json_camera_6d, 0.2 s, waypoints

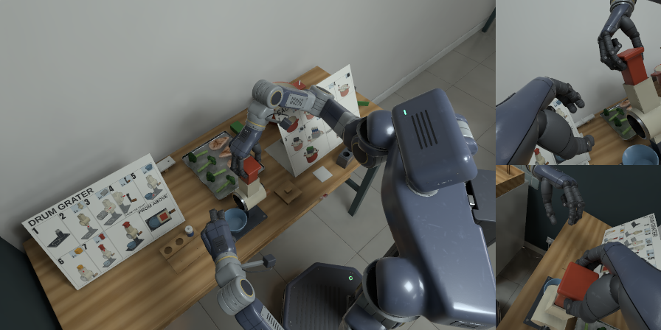R 5 12 1059, 13 71 69, -77 51 -38, 35, tips 15 21 124, 24 71 126, 6 71 125, -10 42 56, -22 41 51. L -69 170 986, -4 -10 99, 40 91 11, 44, tips 15 -17 124, 24 -76 125, 6 -76 125, -10 -40 66, -22 -39 60. Base. Camera 1173, -1 -59 -81
{"right": {"position": [0.005, 0.012, 1.059], "rotation": [0.622, 0.481, -0.617, -0.771, 0.512, -0.378], "gripper": 0.035, "thumb": [0.015, 0.021, 0.124], "index": [0.024, 0.071, 0.126], "middle": [0.006, 0.071, 0.125], "ring": [-0.010, 0.042, 0.056], "little": [-0.022, 0.041, 0.051]}, "left": {"position": [-0.069, 0.170, 0.986], "rotation": [0.913, -0.407, -0.001, 0.405, 0.907, 0.113], "gripper": 0.044, "thumb": [0.015, -0.017, 0.124], "index": [0.024, -0.076, 0.125], "middle": [0.006, -0.076, 0.125], "ring": [-0.010, -0.040, 0.066], "little": [-0.022, -0.039, 0.060]}, "base": [0.000, 0.000, 0.000]}

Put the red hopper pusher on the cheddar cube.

{"right": {"position": [0.003, 0.013, 1.065], "rotation": [0.614, 0.447, -0.651, -0.772, 0.512, -0.376], "gripper": 0.020, "thumb": [0.017, 0.038, 0.120], "index": [0.023, 0.061, 0.123], "middle": [0.006, 0.062, 0.123], "ring": [-0.011, 0.043, 0.056], "little": [-0.021, 0.041, 0.051]}, "left": {"position": [-0.068, 0.170, 0.986], "rotation": [0.913, -0.407, -0.001, 0.405, 0.907, 0.113], "gripper": 0.044, "thumb": [0.016, -0.017, 0.124], "index": [0.024, -0.076, 0.125], "middle": [0.006, -0.076, 0.125], "ring": [-0.010, -0.040, 0.066], "little": [-0.022, -0.039, 0.060]}, "base": [0.000, 0.000, 0.000]}
